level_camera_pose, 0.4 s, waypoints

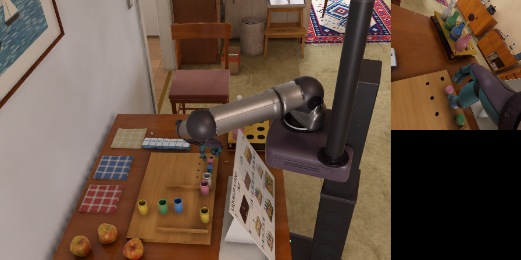R -12 1135 1292, 0 100 0, 83 0 56, 37, tips 15 20 124, 23 73 125, 6 73 125, -10 40 66, -21 39 59. Base. Camera 1200, -4 61 79, 100 7 0
R497784573500600500583500556037t500500500i500500500m500500500r500500500l500500500 B500500500

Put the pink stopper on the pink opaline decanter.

R497790573500600500583500556020t500510499i500492500m500492500l500501499
